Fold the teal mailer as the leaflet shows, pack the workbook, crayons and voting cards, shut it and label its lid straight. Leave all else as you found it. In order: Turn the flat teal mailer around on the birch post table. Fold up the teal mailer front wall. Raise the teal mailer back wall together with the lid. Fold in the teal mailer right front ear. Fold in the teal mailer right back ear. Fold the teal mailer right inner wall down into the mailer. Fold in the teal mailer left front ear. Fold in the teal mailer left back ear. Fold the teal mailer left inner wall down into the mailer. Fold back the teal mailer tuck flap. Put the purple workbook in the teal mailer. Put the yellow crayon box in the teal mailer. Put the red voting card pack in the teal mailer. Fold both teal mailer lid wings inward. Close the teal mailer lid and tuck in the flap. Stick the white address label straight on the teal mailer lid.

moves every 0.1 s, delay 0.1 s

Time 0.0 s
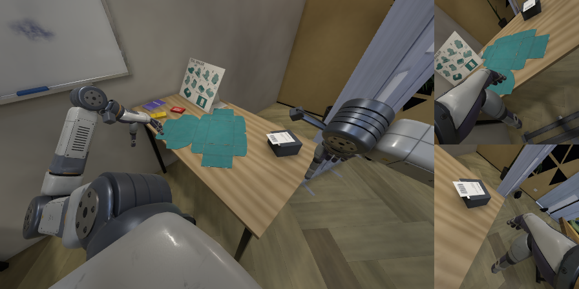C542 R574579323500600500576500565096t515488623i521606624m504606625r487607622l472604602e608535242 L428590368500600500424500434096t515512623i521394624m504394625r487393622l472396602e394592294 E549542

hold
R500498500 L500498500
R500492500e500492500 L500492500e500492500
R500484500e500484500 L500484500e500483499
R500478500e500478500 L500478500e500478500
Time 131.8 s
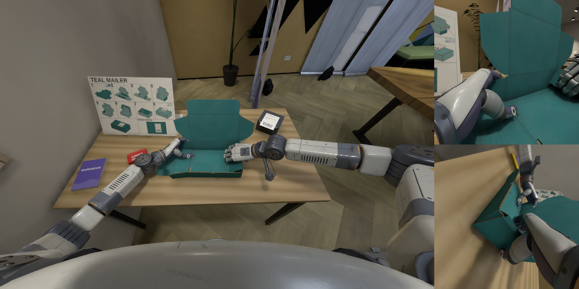C552 R522643347492594533400491500048t514522623i519586625m506585626r487587622l473582609e616568296 L468643363581556517486547413046t517483624i521422626m504423625r487422621l472420609e394613262 E500552

R500496500483500508500t502504500i501493500m498497499
R500496500483499508500t502511499i501489500m499496499
R500496500484499508500t502519496i500486499m500494499r500498500
R500496500487499507500i500487499 Lt488511499
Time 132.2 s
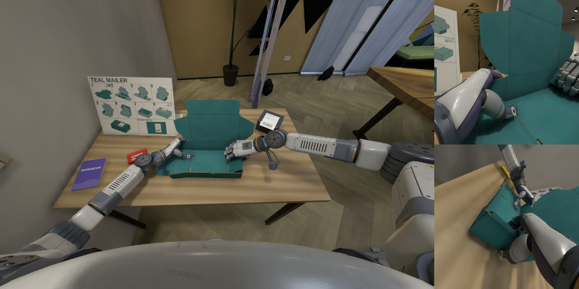C552 R522642346483598512402483502049t514521624i521584626m505585626r488586622l473581609e615570296 L468643363581556517486547413046t517483624i521423625m504423625r487422621l472420609e394613262 E500552

R498497499490499506500t502516496i500491499m500495499r500498500l500498500 Li501501500
Rt501511498i500496500m499498500l500497500 Lt488510500
R497499500498500501500t501507499i500498500m499500500 Lt488509500
Rt501505499i500499500m500501500r500499500
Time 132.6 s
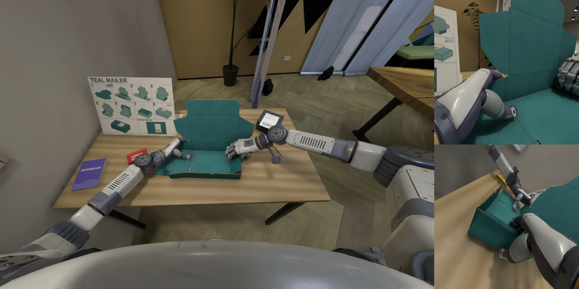C552 R522641345477597501403477504042t515523624i521579625m504580625r488584622l473579609e614573296 L467643363581556516486547413046t517484624i522423625m504423625r487422621l472420609e393613262 E500552

Rt501503499i500500499m500502500
Rt501503500 Lt487509499i499499500
Rt501502500 Lt487508499i499499501
hold
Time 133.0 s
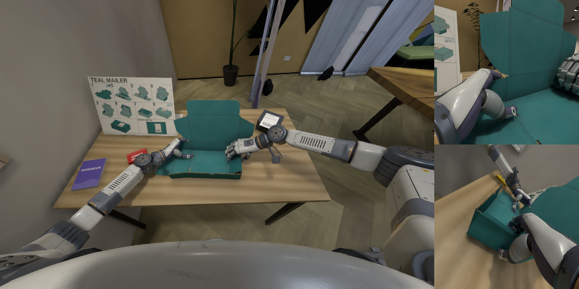C552 R522640345476597501403476504046t515520625i521581625m504582625r488584622l473578609e614573296 L467643363581556516485547413046t517483624i521422625m504423625r487422621l472420609e393613262 E500552

Ri500500501
Rt500503499
R499502500t500507498i500498500 Lt487508500
R498503497500501500500t501519496i500493500m500497500r500498500 Li500502500
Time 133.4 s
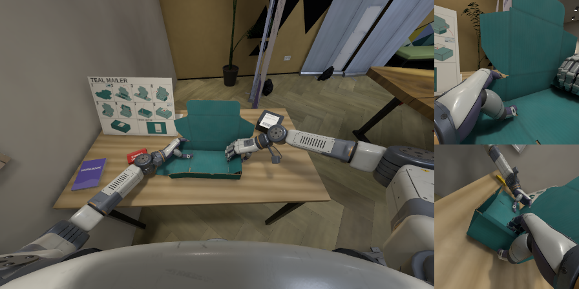C552 R522640345476597501403476504047t515520624i521581625m504582625r488584622l473578609e614573296 L467643363581556516485547413047t517483624i521421626m504423625r487422621l472420609e393613262 E500552

R498504496t502529492i500487499m500494499r500497500 Lt486508499
R499504497500501499500t503533489i500485498m500492498r500496500 Li500502499
R499502500500501498500m500495499r500496500e499494504
R498501502499500497500t502529490i499485497m500494499r500496499l500497500
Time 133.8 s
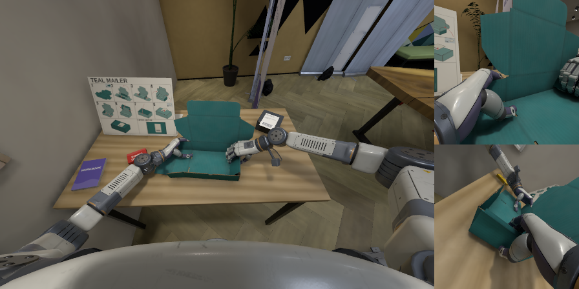C551 R522642344478597502403478506034t515528623i521576625m504577624r488580622l473578609e614573295 L467643363581556516485547413046t515483624i521423625m504423625r487422621l472420609e393612262 E500552

R498501502499500496500t502527491r500496499
R498502502500500495500r500496500
R498501502500500495500t502526490r500497500
R498501502500500495500r500497500 Lt488509499
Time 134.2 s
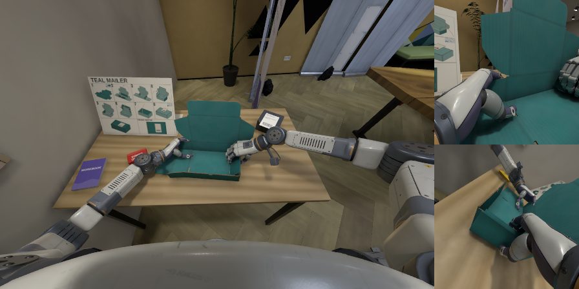C551 R522642344484599501401484506032t515529623i520576625m504576624r488575621l473576609e614570298 L467643363581556516485547413045t516483624i521423625m504423625r487422621l472420609e393612262 E500552

R499501502500500495500r500497500 Li500499500
Lt488509500
Rt502529489i500483497m501493500r500497500l500497500
Li500500501
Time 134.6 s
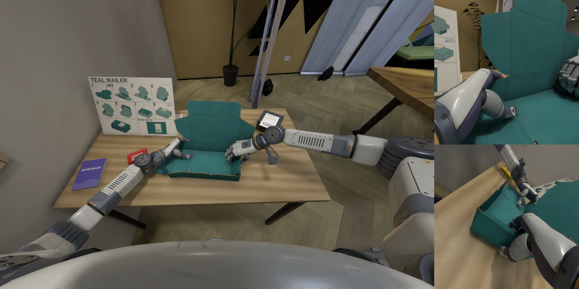C551 R523642344488599501401488506031t515529624i520575625m504575624r487574621l473575609e613568299 L467643363581556516485547413046t516483624i521422625m504423625r487422621l472420609e393612262 E500552

hold
R500502502501500499500t501520494i500489498m500496499 Lt488510499
R499502502505500498500t500505499i500498500m500499500r500499500l500501500
R499501502509501497500t500499500i500502500m500502500r500502500l500503500
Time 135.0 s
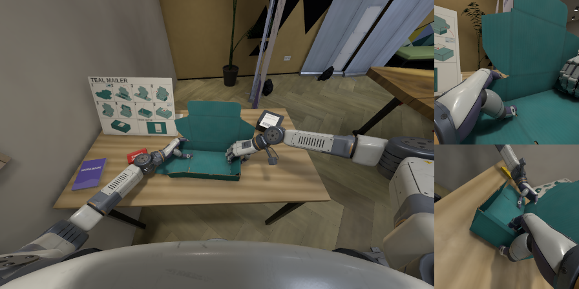C552 R523642344488599503401488506032t515528624i521575625m504575625r487574621l473573609e613568299 L467643363581556516485547413046t516483625i521421626m504423625r487422621l472420609e393612262 E500552

R500501501514502497500r500502500 Lt488510499i500502500
R500500501518502497500
R499500500518502497500r500498500 Li500502499
R499500500518502497500i499498500 Lt488511499
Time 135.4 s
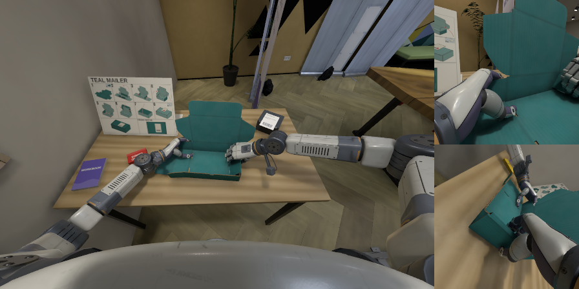C552 R523642344493596528401491506037t516526624i521578625m504577625r487575621l473576609e616564297 L467643363581556516485547413046t516483625i521423626m504423625r487422621l472420609e393612262 E500552

R499502500518502497500m500497500
R499502501519502497500t500503499m500494500
R499501502519502497500t499504499i500497500 Li499500500
R499501503520502496500
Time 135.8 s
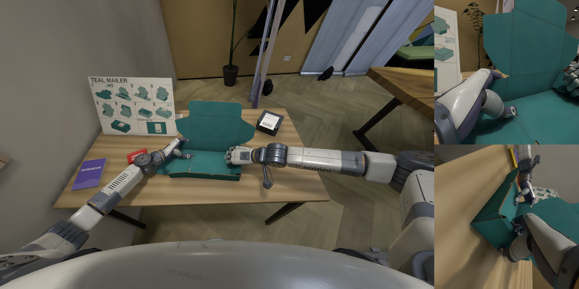C552 R522641344498587549400493507036t516525624i520578625m504573625r487573621l473576609e618572292 L467643363581556516485547413045t516483625i521423625m504423625r487422621l472420609e393612262 E500552

R499501503520502496500t499505498m500498499
R499501502519502497500t499506498 Lt489512498
R499501502519502497500i500498499 Li500499500
R499502502517501497500t499507499
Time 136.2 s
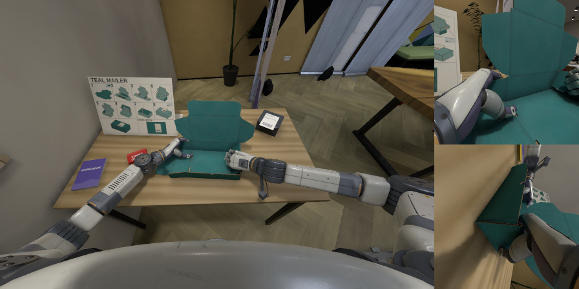C552 R522641345504570571400496509034t516525624i520577625m504571624r487573621l473576609e619585282 L467643363581556516485547413046t516483624i520423625m504423625r487422621l472420609e393612262 E500552

R499501501510501498500
Ri500499500 Li501500501
Rt498507498 Lt488510499
hold
hold
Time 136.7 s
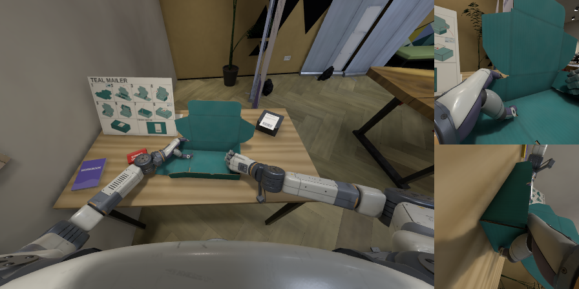C552 R523641346506561579401497510033t516526623i520577625m504571624r487573621l473576609e618591276 L467643363581556516486547413047t516484623i521421626m504423625r487422621l472420609e393613262 E500552

R498502501 Lt488509500
R498504501 Li500502500
R498506501
R498507502t498508498
R498509502 Li500502499
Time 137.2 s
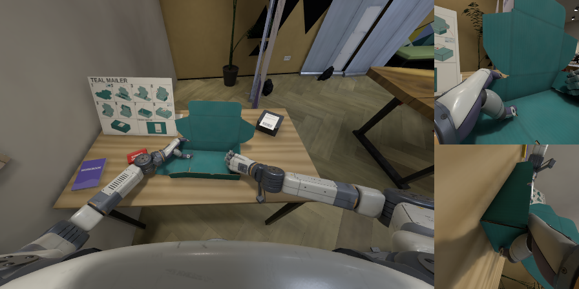C551 R522641346506561579401497510033t514526623i520576625m504571624r487573621l473576609e617592277 L467643364581556516485547413046t516483624i521422626m504423625r487422621l472420609e393613262 E500552

R499511502i501499500
R499513502t501509498
R499515502
R500502503500500500500 L500502503500500500500i499500500
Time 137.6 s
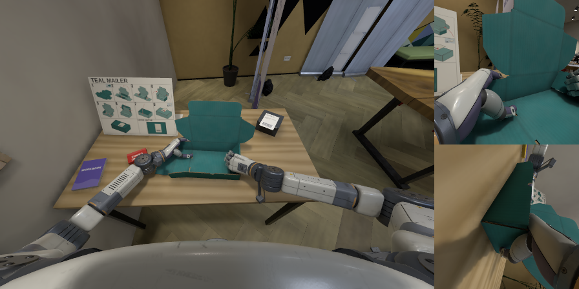C551 R522642346506562578401497510033t512526623i521576625m504571624r487573621l473576609e617592278 L467643364581556517485547413045t516483624i521423625m504423625r487422621l472420609e393613263 E500552

R500501503502500500500t504511498
R498501503504499500500t505510499i500499501
R498502500 L499504500t491508499i500499500
Rt504510498
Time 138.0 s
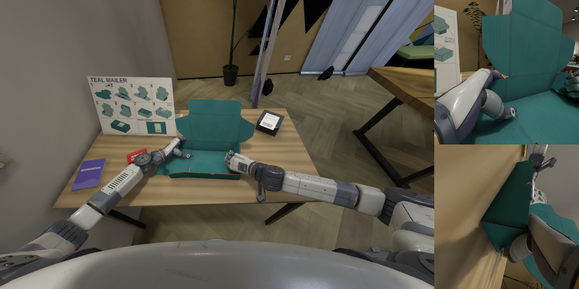C552 R523641346506562578401497510032t514527624i521577626m504571624r487573621l473576609e617591277 L467642364582556516486546413047t514485624i520423625m504423625r487422621l472420609e393612262 E500552

Ri499498500 Lt492507499
R498504500502499500500t502504499i500497499m500499501r500497500l500496500 Lt493507499
R498506501t501499500i500498499m500497501r500495500l500495500
R498508502t500498501l500495500
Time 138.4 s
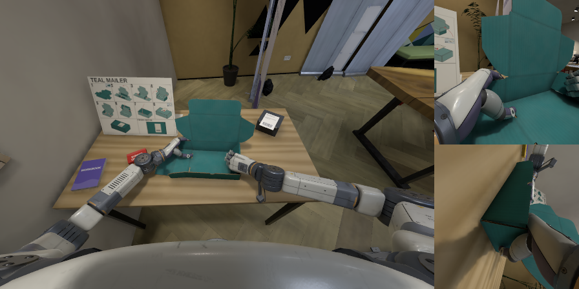C552 R523641346506561579401497510032t515527624i521577626m504571624r487572621l473575609e617592276 L467642363582555516486547413048t513485624i521422625m504423625r487422621l472420609e393612262 E500552

R499510502t500498500m500496500r500495500l500495500 Lt494506500
R500510502t501508499i500496500m500499500r500499500l499499500
R500511502502500499500t502520495i500490499m500496499 Lt495506500
R501511502t504531490i500485497m500494498 Lt495506500
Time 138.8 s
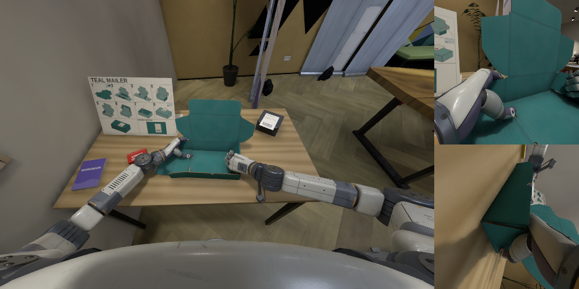C551 R522642346505562578400496509031t514525624i521574625m504568625r487567621l473569609e617592277 L468642364582555516486547413047t513485624i521422625m504423625r487422621l472420609e393613262 E500552

Rt504530489 Li501500501
R501510502t504530489i499488497m500494498r500498500l500497500 Lt496505500
hold
R500510502 Lt496505500i500501500
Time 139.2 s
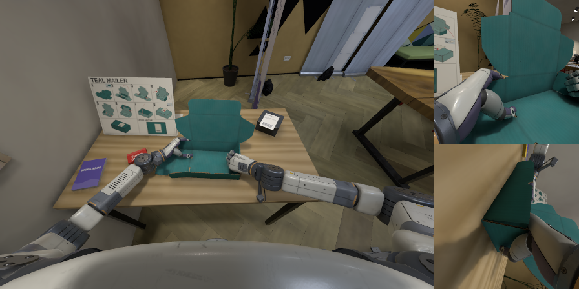C551 R523642346507563577401498511020t513529624i521566624m504563624r487567621l472569609e617591278 L467643364582556516486547413048t514485624i521422626m504423625r487422621l472420609e393612262 E500552

R500510502
R501510502 Lt496504500
hold
R501510502 Lt497504500i499501499
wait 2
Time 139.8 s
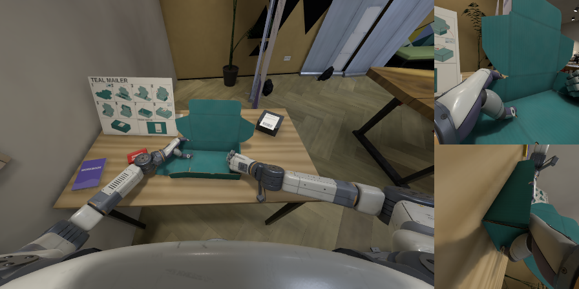C551 R523642346507563577401498511019t513530623i520566624m504563624r488566621l472567609e618591278 L468643364582556516486547413048t514485624i521422626m504423625r487422621l472420609e393612262 E500552

R501510502
R502510502 Lt497503500
R503509502
R504509502
R505508502 Li500500501
R506508502
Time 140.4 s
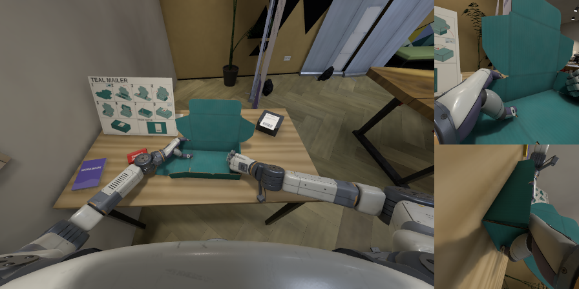C552 R524642346508564577401498511019t513531623i520566624m504564624r488566621l472567609e618591277 L468643363582556516486547413048t516485624i521422625m504423625r487422621l472420609e394612262 E500552

R506508502 Lt496502500
R506509502
R506509502 Li500501500
R507509502
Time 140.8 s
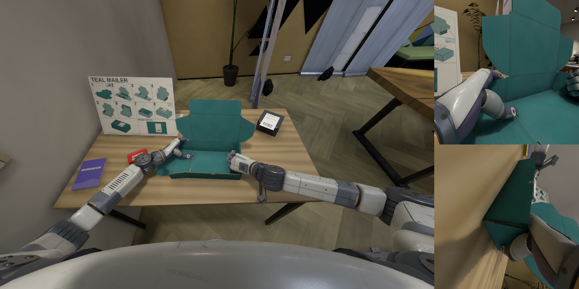C552 R525642346508563577401499512018t513532623i520566624m504564624r488566621l472567609e619591277 L468643363582555516486547413048t516485625i521422626m504423625r487422621l472420609e394612262 E500552

R506510502 Lt495501500i501502500
hold
R505511502 Lt494500500
hold
Lt494499499i499500499
hold
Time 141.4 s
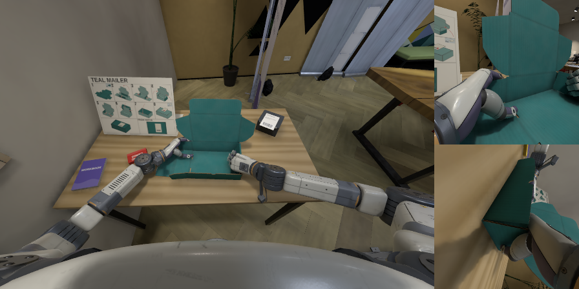C552 R525643346508564577401499511018t513532623i520566624m504564624r488566621l472567609e619590277 L468643363582555516486547413048t517485625i522423626m504423625r487422621l472420609e394613262 E500552

hold
Lt494500500
hold
R504509502
R502506502 Li500500501
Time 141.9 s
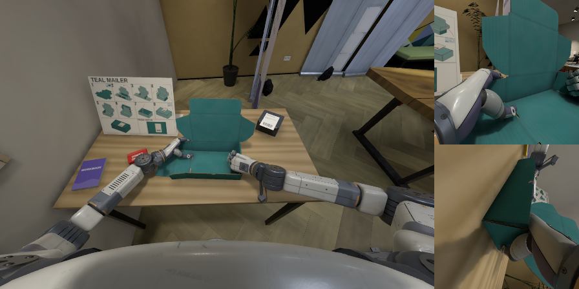C552 R525643346508564577401499511018t513532623i520566624m504564624r488566621l472567609e619590277 L468643363582555516486547413046t516483625i521423625m504423625r487422621l472420609e394613262 E500552

R501503502502498501500
R501503502496497501500
R500502503490497501500 Lt494502499
R500502502485498500500t505527489i500487496m500492498r500496500l500497500
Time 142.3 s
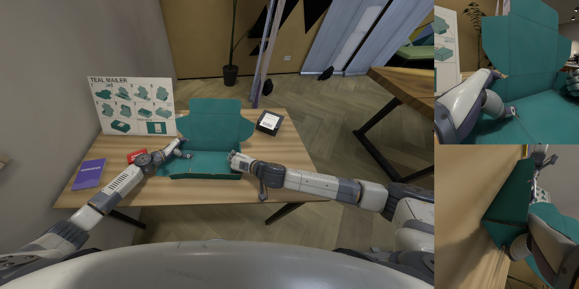C552 R524642346507570571401499510017t513533623i520566624m504564624r488566621l472567609e618586280 L467643363581556516486547413046t515483624i521422626m504423625r487422621l472420609e393612262 E500552

R499502502483498500500
R499503501482498499500 Lt495502500
R499503501481499499500 L499503501
R499504501481499499500r500496499 Lt496502500
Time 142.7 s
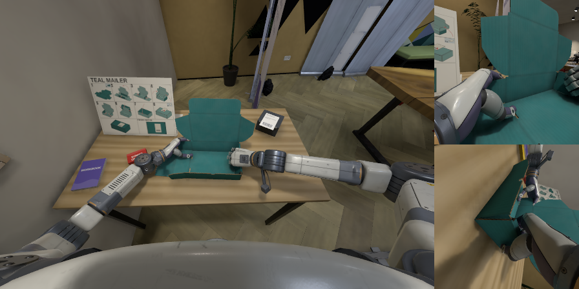C552 R524642346506585552400502508016t513533623i520566624m504564624r487562622l472564609e617576290 L467643363582556516486547413046t515483624i521422626m504423625r487422621l472420609e393613262 E500552

R499504501481499499500 Li500501499
R499505500480499498500e488475524
R500506500480499498500
R500506500480500498500
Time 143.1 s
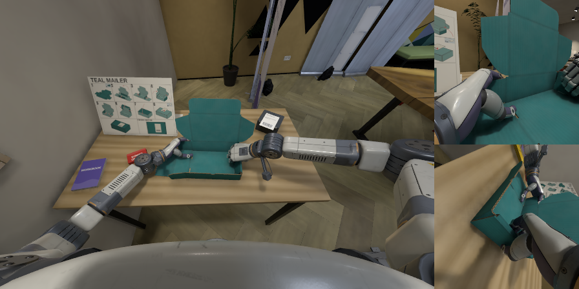C552 R524642346506594532400505506016t513533623i520565624m504563624r487561621l472564609e615568297 L467643363581556516486547413046t515483624i521423625m504423625r487422621l472420609e393613262 E500552

R500506500481500499500 Lt496503500
R500507499484499499500i500490497r501498499
R500507498489499498500
R500507498493500498500 Li501500500
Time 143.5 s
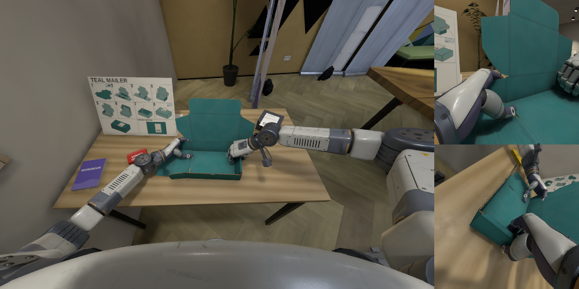C552 R524642346507599511400507504016t513533623i520564624m504563624r488562621l472564609e610564303 L467643363581556516486547413046t515483624i521423625m504423625r487422621l472420609e393613262 E500552

R501508498496500498500 Li501500501
hold
R501508498498500498500 Li500500501
hold
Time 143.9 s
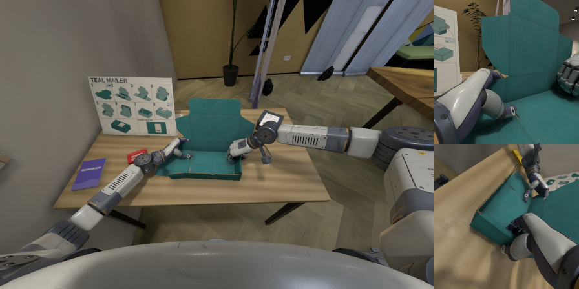C552 R524643346508599509400507504016t513533623i520564624m504563624r488562621l472564609e609565304 L467643363581556516486547413046t515483624i522422626m504423625r487422621l472420609e393613262 E500552

Lt497504501
Rr500499500 Li499501500
hold
R501507498500500498500t503517494i500495499m501495499 Lt499499500i499503499r500506500l500506500
R500507500504500497500t500503499i500499500m500499500r500499500 L500504501t500489498i500507499m500503500
R499507502508500495500t500498500i500502500m500502500r500501500l500502500e497494504 Lt501481496i500510498m500505499
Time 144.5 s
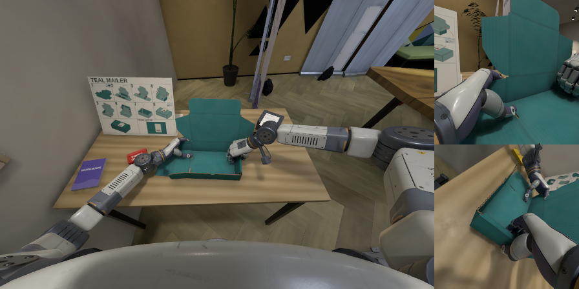C552 R524643346509599510400508504016t513533623i520564624m504563624r488562621l472564609e609564304 L467643363581556516485547413046t515483625i521423626m504423625r487423621l472421609e393612262 E500552

R499506504510499494500t500497500i500504500m500504500r500504500l500504500 L500504500i500509499
R500504505512499496500l500504500 L500505500t500508501i500498500m499500500r500497500l500497500
R501503502516499498500m500502500 L500505499i500495501m500498501
R501501499512499499500 Li500495501m500498501
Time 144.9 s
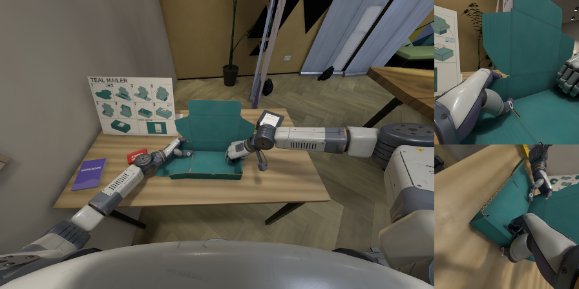C552 R524644347515596524401514504025t513527624i520568624m504567624r488565621l472568609e609563304 L467644363581556517485547413026t516468622i521429625m504427624r487427621l472425609e394613261 E500552

R501501499505499500500 Li499498501
R500501501t500502499 Lt498505501
hold
R500500500i500498500 L500501500t498506501i500501500
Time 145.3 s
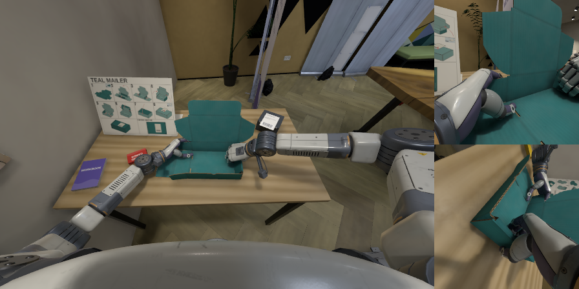C552 R524644347515593535401514505026t513527623i520569624m504568624r488566621l472568609e611565302 L467644363581556517486547413039t517478624i521423626m504425625r487425621l472423609e394613261 E500552

R500500500t500503500 Lt497506500i500502500
Lt497506500
Rm500499500 Lt497506500i500502500
Rt500503499 Lt497506500i500502499
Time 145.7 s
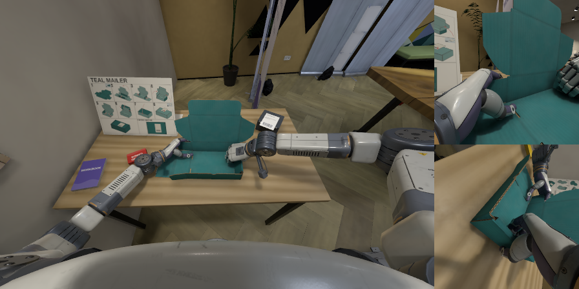C552 R524644347515593535401514505026t513527624i520569624m504568624r488566621l472568609e611564302 L467644363581556517486547413040t516480624i521424626m504425625r487425621l472423609e394613261 E500552

R500500501
R501499501501500500500t500504499 L500502499t496506500
R502499500506500500500i500498499 L501502498
R501500499512499500500
R501501498517498501500t500503499m500499500 L500502498i501500500
